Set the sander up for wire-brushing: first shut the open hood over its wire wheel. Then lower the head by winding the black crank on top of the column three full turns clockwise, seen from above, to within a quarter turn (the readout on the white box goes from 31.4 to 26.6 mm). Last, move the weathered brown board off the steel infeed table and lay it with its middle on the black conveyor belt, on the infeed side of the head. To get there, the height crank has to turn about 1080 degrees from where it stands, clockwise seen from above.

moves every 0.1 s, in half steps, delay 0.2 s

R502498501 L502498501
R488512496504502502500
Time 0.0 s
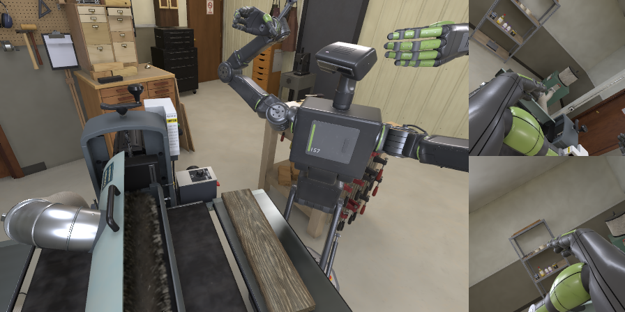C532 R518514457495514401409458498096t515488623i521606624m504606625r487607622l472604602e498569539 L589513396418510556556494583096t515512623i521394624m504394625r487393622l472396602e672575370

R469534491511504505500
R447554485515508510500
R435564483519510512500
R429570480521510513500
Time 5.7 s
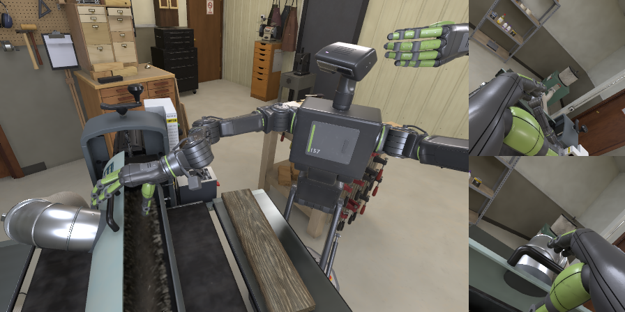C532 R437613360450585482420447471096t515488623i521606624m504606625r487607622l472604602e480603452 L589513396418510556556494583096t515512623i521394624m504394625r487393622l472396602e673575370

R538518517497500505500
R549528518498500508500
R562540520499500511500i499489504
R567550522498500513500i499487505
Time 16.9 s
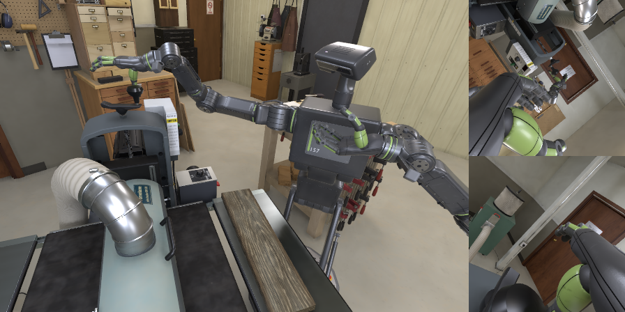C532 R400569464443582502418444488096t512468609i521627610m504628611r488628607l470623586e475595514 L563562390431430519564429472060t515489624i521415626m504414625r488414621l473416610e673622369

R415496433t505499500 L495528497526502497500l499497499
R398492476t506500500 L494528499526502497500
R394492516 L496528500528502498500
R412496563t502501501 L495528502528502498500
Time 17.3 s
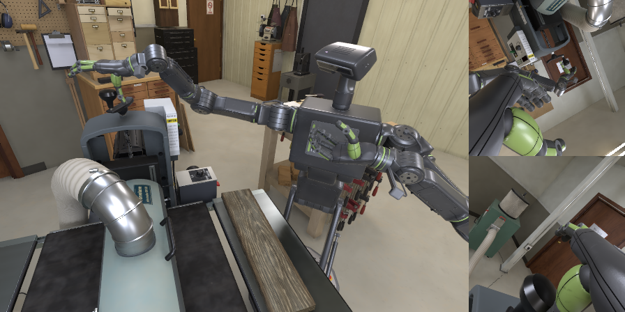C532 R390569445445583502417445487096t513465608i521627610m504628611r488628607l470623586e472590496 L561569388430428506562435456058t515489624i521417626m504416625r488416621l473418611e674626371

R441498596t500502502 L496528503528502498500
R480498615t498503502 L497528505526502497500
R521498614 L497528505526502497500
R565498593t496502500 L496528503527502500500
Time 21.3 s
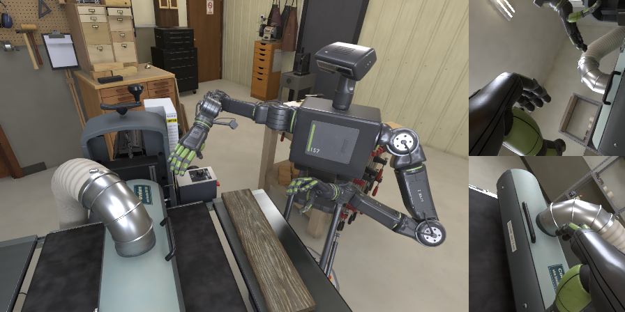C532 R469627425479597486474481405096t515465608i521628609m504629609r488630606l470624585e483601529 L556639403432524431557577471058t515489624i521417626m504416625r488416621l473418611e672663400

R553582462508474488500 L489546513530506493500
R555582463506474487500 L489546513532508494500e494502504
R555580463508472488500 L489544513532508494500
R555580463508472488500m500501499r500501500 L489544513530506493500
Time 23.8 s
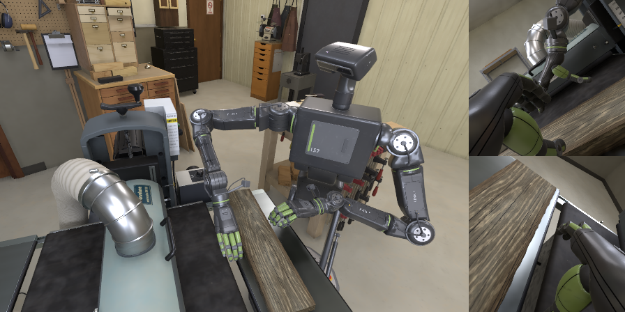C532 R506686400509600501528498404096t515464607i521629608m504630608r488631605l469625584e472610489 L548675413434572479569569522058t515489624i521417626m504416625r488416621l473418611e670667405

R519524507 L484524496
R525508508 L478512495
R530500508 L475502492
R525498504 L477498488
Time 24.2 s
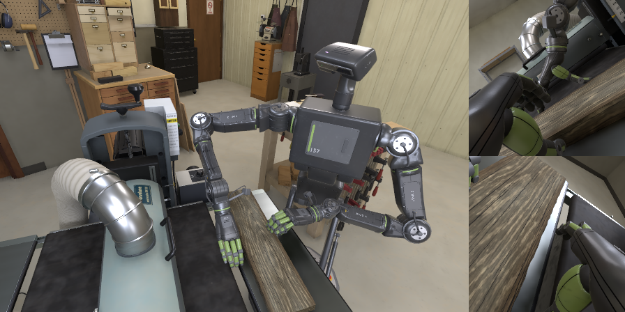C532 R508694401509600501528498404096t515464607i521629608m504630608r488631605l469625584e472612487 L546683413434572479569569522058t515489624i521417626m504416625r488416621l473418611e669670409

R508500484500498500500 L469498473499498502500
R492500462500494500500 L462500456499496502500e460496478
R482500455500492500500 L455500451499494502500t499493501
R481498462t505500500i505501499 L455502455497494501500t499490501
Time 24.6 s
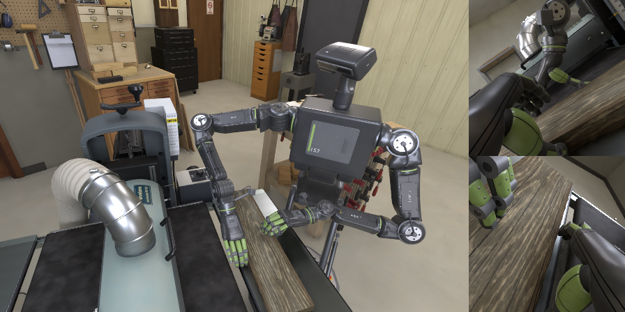C532 R512694401509600500528498404096t512464606i518629608m504630608r488631605l469625584e472613486 L541683411434572479569569522064t516495624i521417626m504416625r488416621l473418611e664670408

R491494478500496500500t507499500 L468502470t499488501
R503488495t509499500i506501499 L483498485498498504500t499485501
R504482500500498500500t511499500 L487498491t499483500
R499478497t511499500i507501500 L480498490t499481500
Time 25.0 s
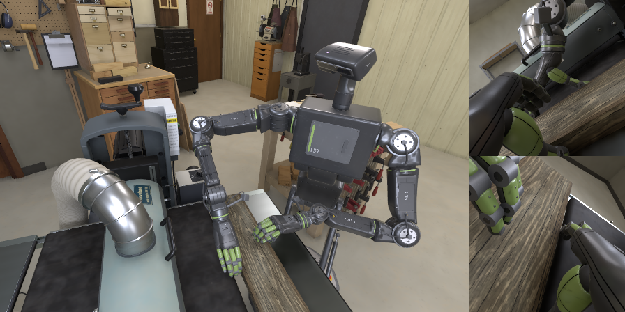C532 R506694393509600501531498405096t509464606i517629607m504630608r488631605l469625584e473613480 L533683403436573477569568525068t516499624i521417626m504416625r488416621l473418611e656669404

R486482493t512499500i508502500 L468498484t499479500
R476488490t512499499i509502500 L458496481t500478500
R474490489t513499499 L455496482t500477500
R482492491i510501499 L461496485t501475499
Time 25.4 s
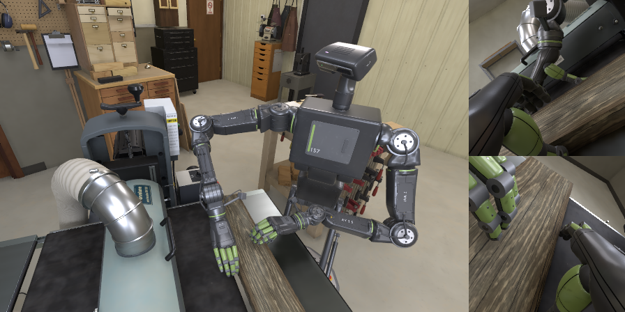C532 R503691391509600501532498405096t511465607i517629607m504630608r488631605l469625584e472612480 L530684402436573477569568525067t514498624i521417626m504416625r488416621l473417611e653669403

R497492496t513498498i511501499 L475494487t502474499
R511494501 Lt502474499
Ri512501500 Lt502473498
R518498504t513499499i512501500 Lt502472498
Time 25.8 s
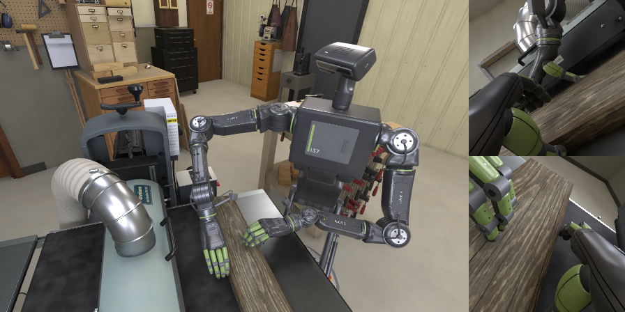C532 R496690389509600501531498405096t513464606i518629607m504630608r488631605l469625584e473612479 L524684399436574477569568525065t513496624i521417626m504416625r488416621l473417611e647669402

Ri513501500 Lt503472498
R518500504t514499499 L491492496t503471497
R510506503i514501499 L483494494t503471497
R501514498 L476494490t503470497
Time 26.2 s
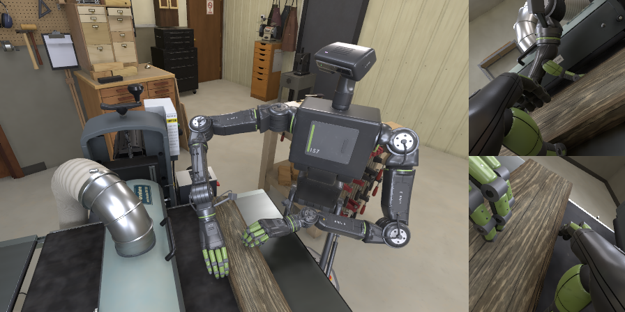C532 R495690389508600501531498405096t513464606i519629607m504630608r488631605l469625584e473612479 L524684399436574477569568525063t514494624i521417626m504416625r488416621l473417611e647669402

R489516495t514498498 L469494487
R480512490i513501499e504508484 L467494486t503470496
R467502486e504504484 L474492489t503470496
R458486481 L482490491
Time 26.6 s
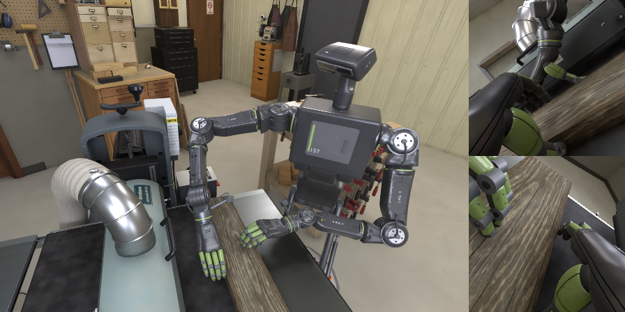C532 R492693387508600501531498405096t515464606i521629607m504630608r488631605l469625584e473614478 L521685398436574478569568525061t514492624i521417626m504416625r488416621l473417611e644668402

R465458485 L481488493497500505500
R481434493t507498497i503501499 L475490492t501482497e470494496
R491418504t498499499i496500500 L461490489t501488498e457490496
R496414513t491500501i491499501 L450494484t500495499e449488499
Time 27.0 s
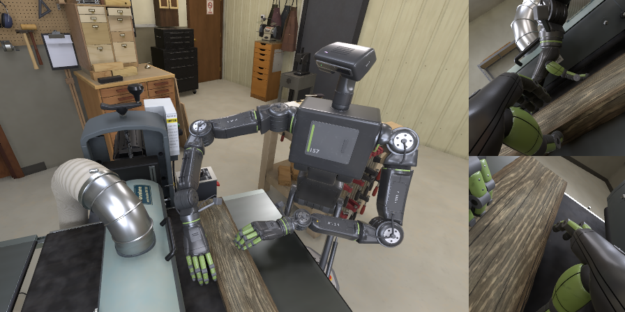C532 R483691384509600502532499405096t525463605i532630607m504630608r488631605l469625584e474614475 L517685396436573477569568525046t516477624i521417626m504416625r488416621l473417611e641668403

R498416521t489501501i491499501 L443494480t500498499
R500420531t492501501i494499500 L441494479t500501500l499497499
R505428534i497500500 L445496481t500503500
R509436531 L448498483t500503501e446480500
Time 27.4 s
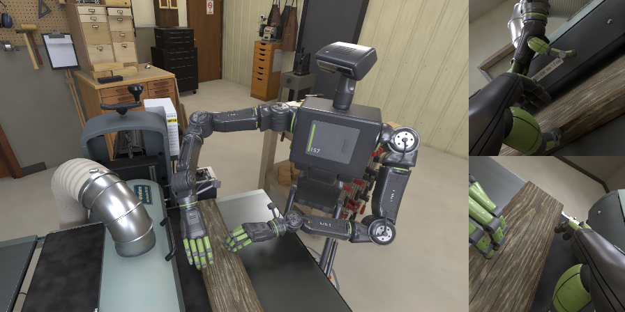C532 R481673386509600501532498405096t519463606i524630607m504630608r488631605l469625584e472607481 L508684393435572477568569525044t516475623i521417626m504416625r488416621l473417611e632666402

R517450529 L461500485t501503501e457480496
R523460525 L472500488t501502501e470486498
R526472520 Lt502499501l499497498e485494499
R524482514 L497502496t502497500l499497498
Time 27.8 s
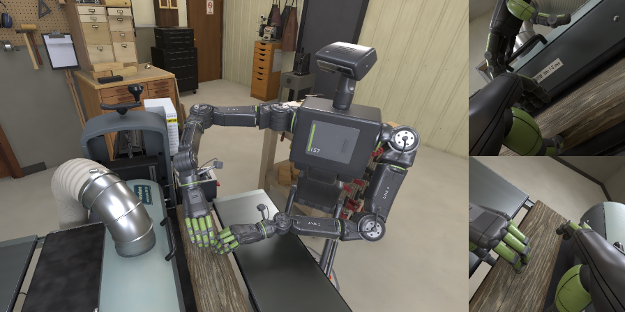C532 R483659393509600501532498405096t515464606i521630607m504630608r488631605l469625584e471603489 L498683390435573477568569525055t514486624i521417626m504416625r488416621l473417611e622661401

R514490507 L501500498l499497498
R508494502500498500500 Lt501496500l499496498
Ll499496498
R504498502 Lt500497500l499496498
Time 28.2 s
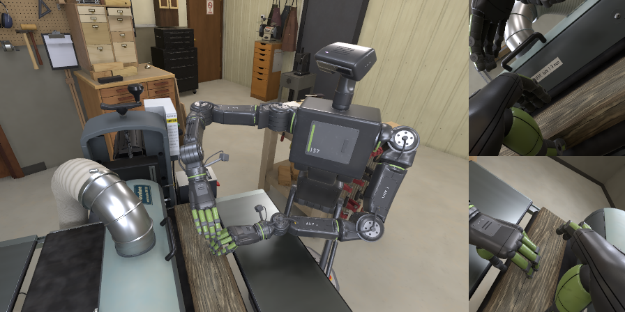C532 R487655396509600501532498405096t515464606i521630607m504630608r488631605l469625584e471601493 L496684390435573477568569525057t516489624i521417626m504416625r488416621l473418611e620661400

Lt500498500
hold
R504496502 L505496503t500500501i500499500m500499500r500499500e500494496
R507494504 L522488509t499501500e514488476
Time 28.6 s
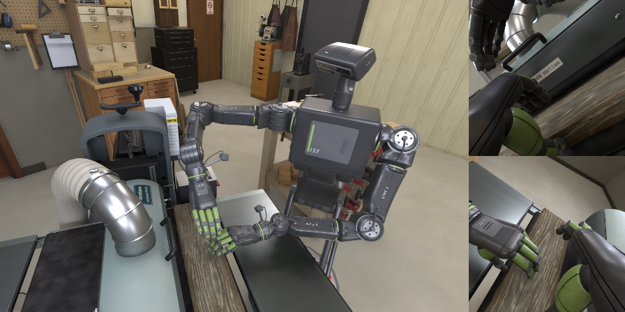C532 R487655396509600501533498406096t515464606i521630607m504630608r488631605l469625584e471601493 L496684389435572477568569525056t516488624i521417626m504416625r488416621l473417611e621661400

R514494507 L545476513t499506500i500495500m500495500r500495500l500494499e534488463
R523490512 L563462512t499506500m500496500l500493498e550490458
R532486516 L571448511t500507500i500495500m500496500r500495500l499492498e555486458
R537484521 L574436508t500507500i500494500m500494500r500494500l499493497e556478456
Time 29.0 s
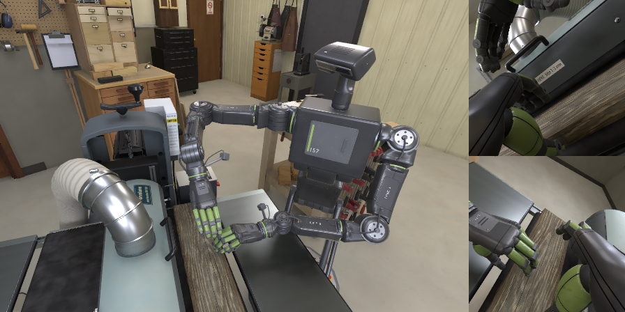C532 R488655397509600501533498406096t515464606i521630607m504630608r488631605l469625584e471601494 L501682391435572476568569525060t515489625i521415626m504415625r488415621l473416611e625659396

R538484522 L575428506t500507500i500494500m500494500r500494500l500494498e556472456
R537486521 L570430504t500507500i500493500m500493500r500493500l500493497e549470460
R533488519 L564436503t500507500i500494500m500494500r500494500l499493497
R524490514 L553446502i500495500m500495500r500495500l499494498
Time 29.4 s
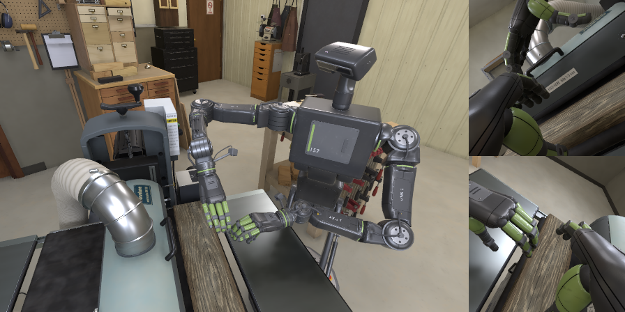C532 R495652401508600501533498406096t515464606i521630607m504630608r488631605l469625584e472600497 L516669393434572476567570525076t515498625i521407626m504408625r488407622l473408608e638655387

R518492509 L542456501
L524474501l500498499
R504496502
hold
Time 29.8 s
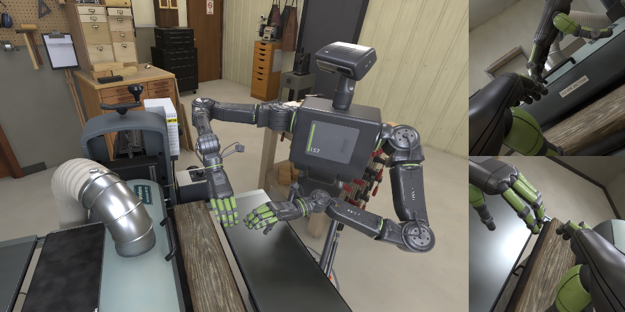C532 R500650404509600501533498406096t515464606i521630607m504630608r488631605l469625584e472600499 L527657393434572476568570524090t515505625i521400626m504401625r488400622l472401605e646650381

hold
R504498502
L504498502
R505498503
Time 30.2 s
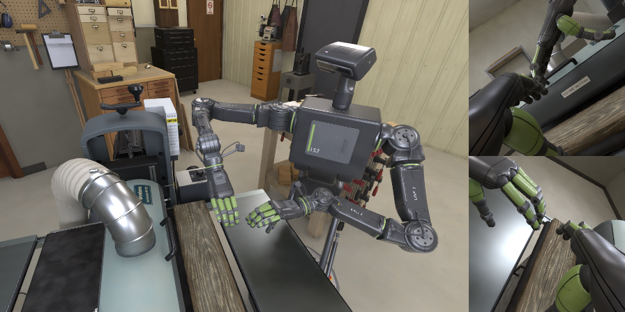C532 R500650404509600501533498406096t515464606i521630607m504630608r488631605l469625584e472600500 L528656393435572476568569524090t515505625i521400626m504401625r488400622l472400605e647650381

R505498503 L504498502
hold
L504498502
hold
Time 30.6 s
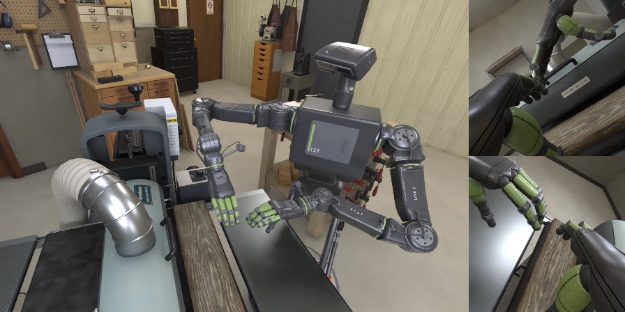C532 R501650404509600501533498406096t515464606i521630607m504630608r488631605l469625584e472600500 L528656393435572476568570524090t515505625i521400626m504401625r488400622l472400605e647650381

hold
hold
hold
hold
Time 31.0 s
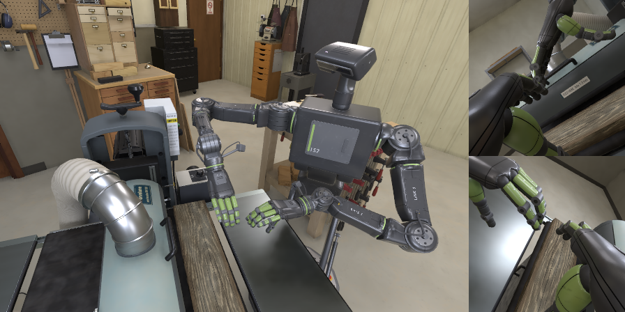C532 R501650404509600501533498406096t515464606i521630607m504630608r488631605l469625584e472600500 L528656393435572476568570524090t515505625i521400626m504401625r488400622l472400605e647650381

hold
hold
hold
hold
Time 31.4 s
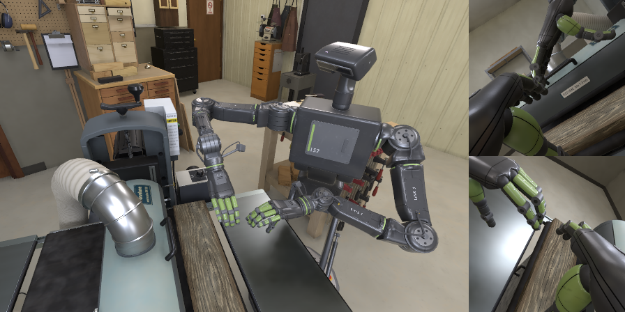C532 R501650404509600501533498406096t515464606i521630607m504630608r488631605l469625584e472600500 L528656393435572476568570524090t515505625i521400626m504401625r488400622l472400605e647650381

done
